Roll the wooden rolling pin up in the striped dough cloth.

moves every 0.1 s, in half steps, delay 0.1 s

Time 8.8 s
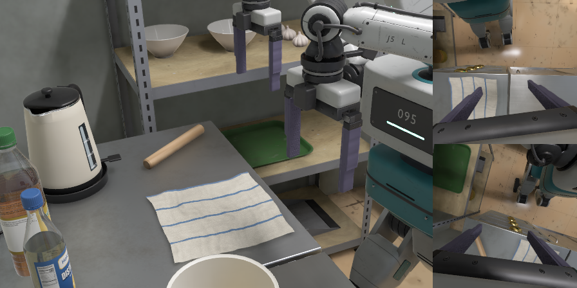C528 R516619545500600500551500414128e554570607 L535623448500600500551500414128e604570420

hold
B505500501
B518500503
B533500506
B540500507
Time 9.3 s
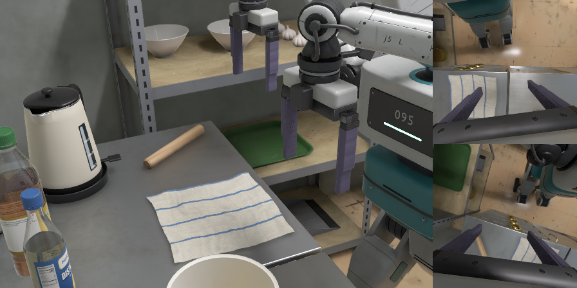C528 R513618544499600500551500414128e551570605 L533623446499600500551500414128e602570419

B535500506
B520500503
hold
hold
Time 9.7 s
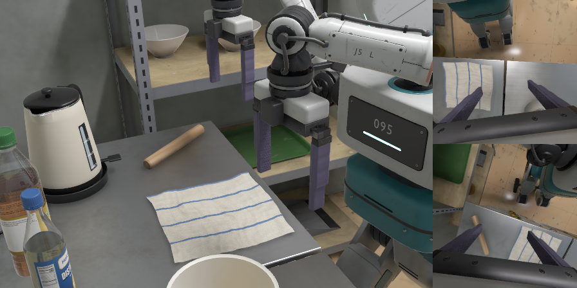C528 R499619534500600500553500415128e537570597 L521624437500600500553500415128e591571411

hold
hold
hold
hold
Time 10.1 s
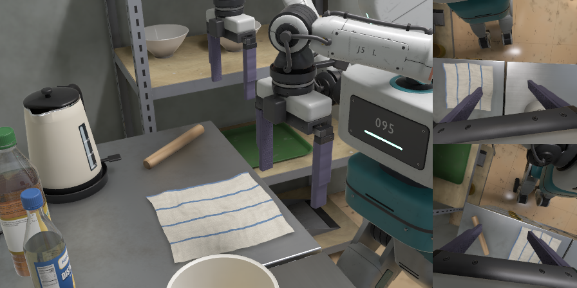C528 R501619535500600500553500415128e538570597 L522623438500600500552500415128e591570411

R498502502500506500500 L500500500500504500500
R492504502500514500496 L500502500500508500494
R486508505500524500500e488510505 L500506502500514502500
R484510509500532500493e484512507 L502508502500518504489
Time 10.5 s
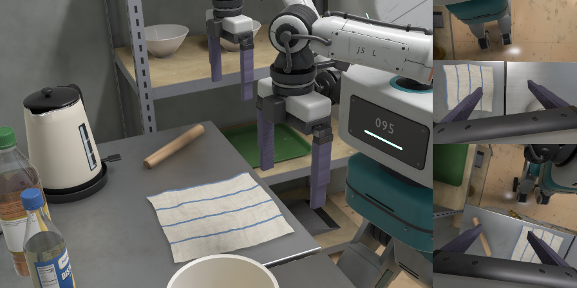C528 R499619535500600500546500411128e538570597 L522624438499600500549500413128e591571411

R482512509500536500500e494506504 L502508502502522504500
R480512509500538500497 L502506502502526502494
R480512509500538500500 L502508502500526502500
R480512509500538500497 L500508502500524504495
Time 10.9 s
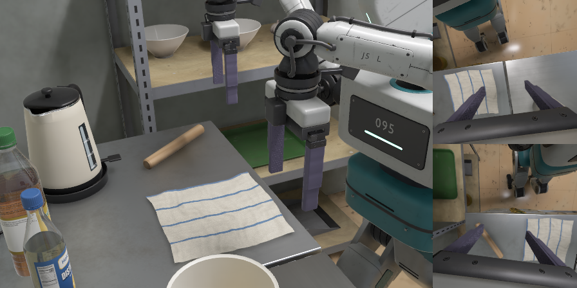C528 R495622537500600500520500402118e536571598 L523625438497600501533502405111e592572408

R480512509500540500500 L500508502502526504500
R480512509500540500496 L502508502502526502495
R480512509500538502500 L502508502502524502500
R480512509500536502497e492506502 L502508504500524504494e506504492
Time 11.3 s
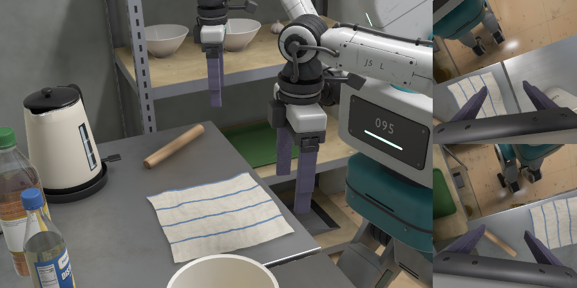C528 R491625539500600500490500401111e537570597 L523627438495600503514504401101e593574405

R482510509500538500500e488508503 L502508504500526504500e506504492
R480512509500538500497 L502508504502526502495e503506490
R480512509500538500500 L500508502502524502500
R482512509500538500497e496502498 L502508502502524504495
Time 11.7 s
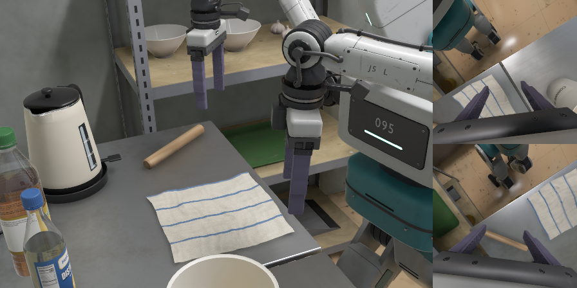C528 R487627541500600500462500408105e536571597 L523629439494600505494505400090e594575403

R482512509500538500500e494504498 L502508504500526504500
R480512509500538500497e490506501 L502508502500526504494
R480512509500538500500e492502500 L502508502502524502500
R482512509500538500497e496500498 L502508502502524502495
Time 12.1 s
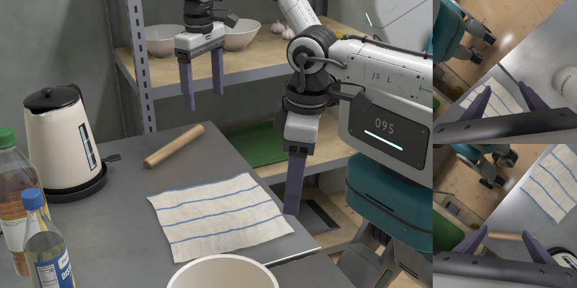C528 R483630543500600500437500423099e535571597 L524631440492599507475505403079e594578400

R484512507500538500500e490508503 L502508502500526504500
R484512507500538500497e488512505 L502508502500526504494
R484512507500538502500e494502498 L502508504502526504500
R484510507502538502497 L502508504502524502495
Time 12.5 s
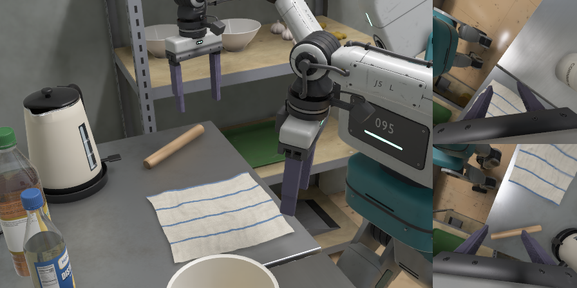C528 R479633545500600500417500445093e533573597 L524632440491599510456505410068e594580398

R486510507502538500500e498498496 L502508502500524502500
R486510507500538500496e488512505 L502508502500526504495
R488512507500538500500e490510505 L502508504502526504500
R488510507500538500500e498500498 L502508502502524502494
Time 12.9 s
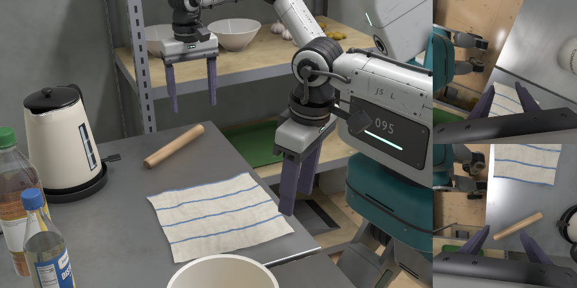C528 R476635546500600500404500471086e531573597 L525634441491599512440504420058e594583396

R484512507500538500500e500494494 L502508502500524502500
R480518509500538500495e494502498 L502508504500526504495
R480522509500538500500e492506500 L502508504502526504500
R480526509500538500497 L502510502502524502494
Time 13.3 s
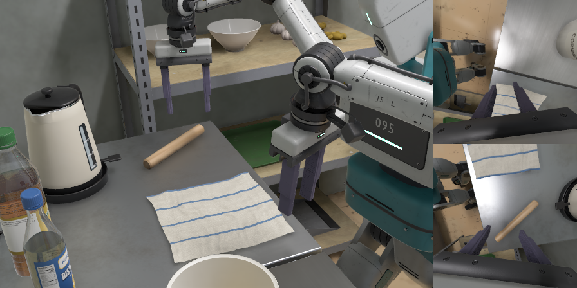C528 R473638548500600500400500500081e530573596 L525636442491599515425503433047e594585394

R482524507500538502500 L504508502502524502500
R486524507500538502497e494504500 L504508504500526504495
R490524505500536500500e494506502 L502508502500526504500
R492524504500536500500 L502508502502524504495
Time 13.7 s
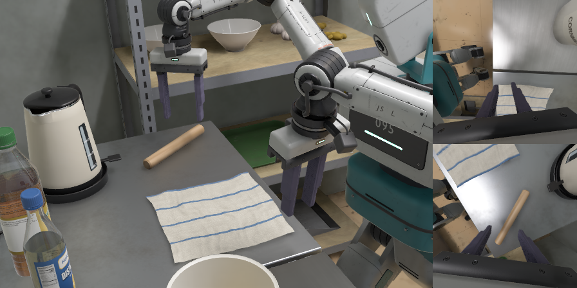C528 R469644550500600500404500529075e529574596 L526638442492598517414502449036e594588392

R494522502500538500500e496502498 L502508502502524502500
R496520502500536500497e490514509 L502506502500522502500
R494516502500526500500e490514509 L500504502500516502500
R496510502500518500500 L502504502500510502500
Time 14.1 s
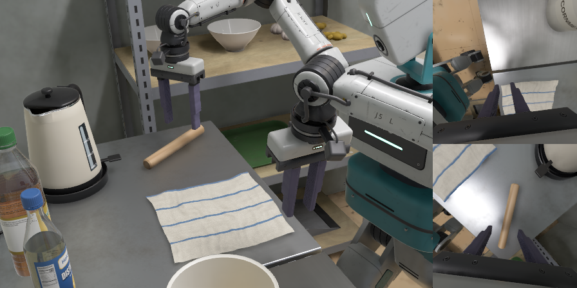C528 R468648550500600500416500554072e527575596 L526639442493598519406500465031e593591391

R498504500
hold
hold
R500512500500500500495
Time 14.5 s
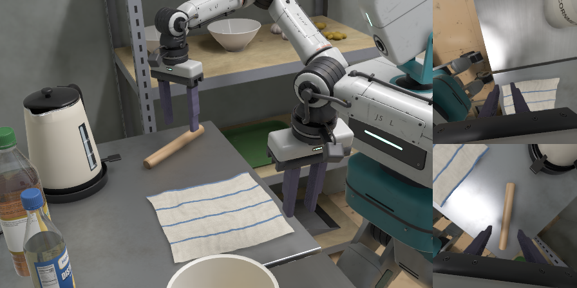C528 R467649550500600500419500558072e527576596 L526640443493598519405500467031e593591390

R500524500500500500483
R500542500
R498552498500502500488
R500546500
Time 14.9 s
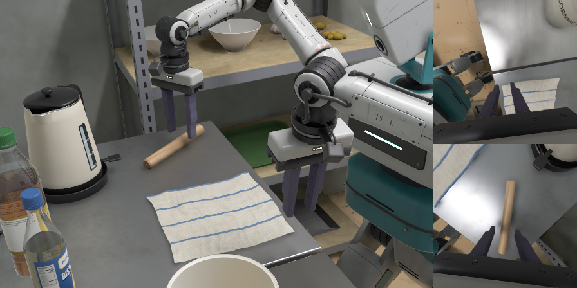C528 R467656550500600500419500559050e525577597 L526640443493598520406500467031e593591390

R500532500
R500516500
hold
hold
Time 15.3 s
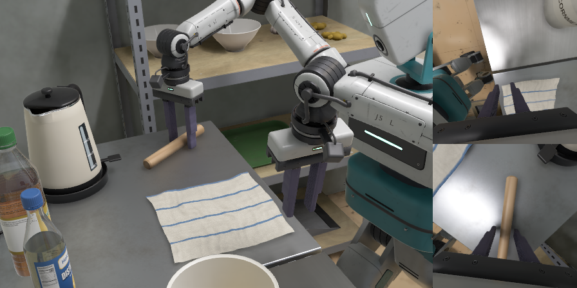C528 R467662550501600500419500559051e523579597 L526640443493598520406500467031e593591390

R500498500500500502469
hold
R500500500500500500500
hold
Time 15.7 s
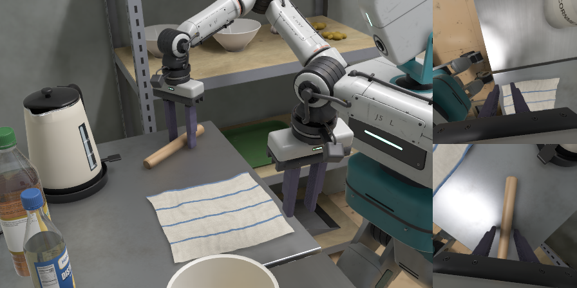C528 R467662550500600500419500559050e524579597 L526640443493598520406500467031e593591390

hold
hold
R500498500
R500490500
R500480500
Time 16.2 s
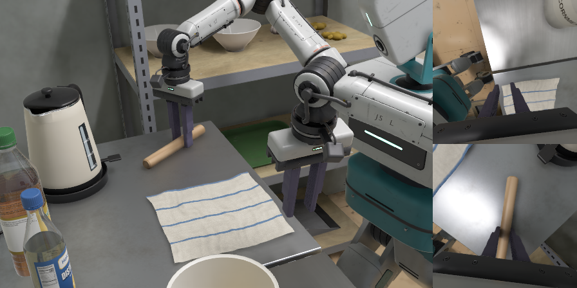C528 R467662550500600500419500559027e524579597 L526640443493598520406500467031e593591390

R500472500
R500470500
R500480498
hold
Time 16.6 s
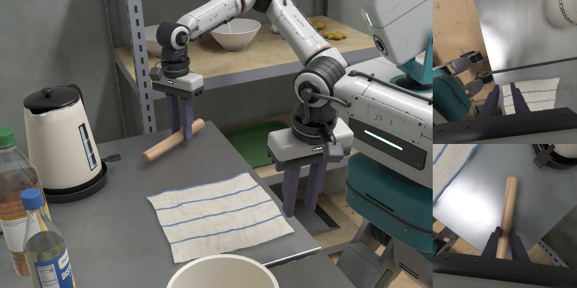C528 R467657550500600500419500559027e525578597 L526640443493598520406500467031e593591390

hold
hold
R505496488500494500500
R514492469500488500500
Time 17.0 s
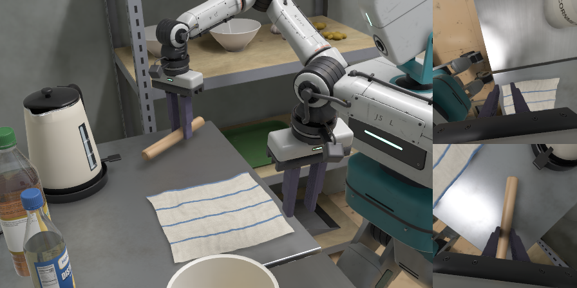C528 R467656550500600500419500559027e525577597 L526640443493598520406500467031e593591390

R525490444500480500500
R536488424498472500500
R537490418498468500500e482494473
R537494420498466500500e475502475
